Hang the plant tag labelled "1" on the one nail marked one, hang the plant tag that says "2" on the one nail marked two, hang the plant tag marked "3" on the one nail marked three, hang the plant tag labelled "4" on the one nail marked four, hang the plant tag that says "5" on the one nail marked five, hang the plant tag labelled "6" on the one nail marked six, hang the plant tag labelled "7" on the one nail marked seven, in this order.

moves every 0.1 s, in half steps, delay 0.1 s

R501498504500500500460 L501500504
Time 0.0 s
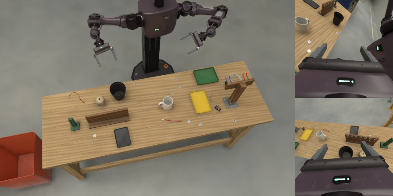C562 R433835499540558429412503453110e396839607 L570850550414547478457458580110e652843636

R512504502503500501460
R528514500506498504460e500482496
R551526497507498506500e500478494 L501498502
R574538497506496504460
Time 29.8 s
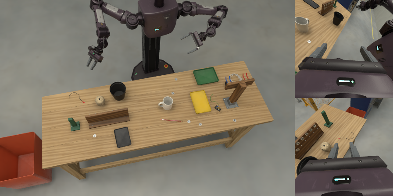C562 R389869513448564444427500568036e403811622 L570850550414547478457458580110e652843636

R478524530500508500500e507502517
R485514521501504502500
R494506511
hold
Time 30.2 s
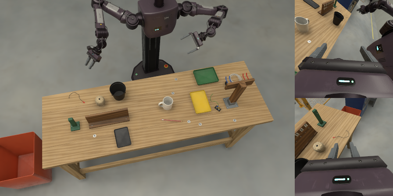C562 R384874519445564447430500572036e405812627 L570850550414547478457458580110e652843635

hold
B501501502
B505503509
B512505519
B518508529
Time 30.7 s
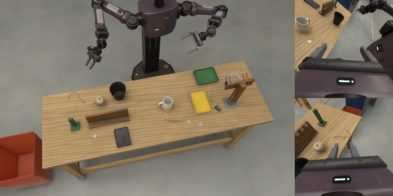C562 R386874517445564446430500571036e406812625 L571850550415547477456458580110e653843636

B523511539
B528514547
B533517555
B537520562
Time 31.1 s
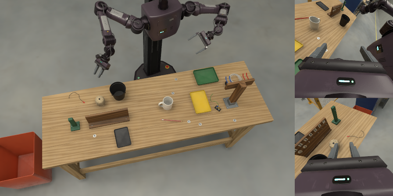C562 R408874495452564440422500563036e415812604 L588850549418547468447458574110e659843644

B540521568
B542523572
B544524576
B546525578
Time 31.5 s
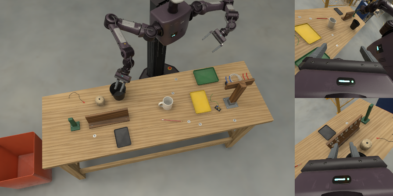C562 R453875462465564432411500545036e438812571 L619850552426547452433458562110e669843659

B546525578
B546525578
B545524577
B544524575
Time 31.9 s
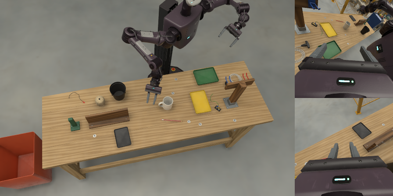C562 R514874437482564425403499523036e473812539 L654850564440547436421458544110e676843680

B541522570
B538520564
B534518558
B530516551
